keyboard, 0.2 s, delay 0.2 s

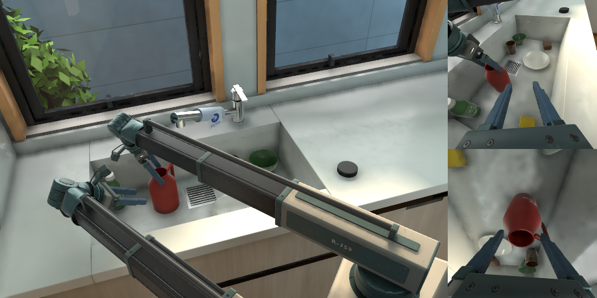R -281 929 1036, 34 94 9, -25 0 97, 80. L -309 851 846, 61 61 51, 64 0 -76, 45. Camera 1756, -4 63 78, 100 6 0

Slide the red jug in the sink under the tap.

R> x40
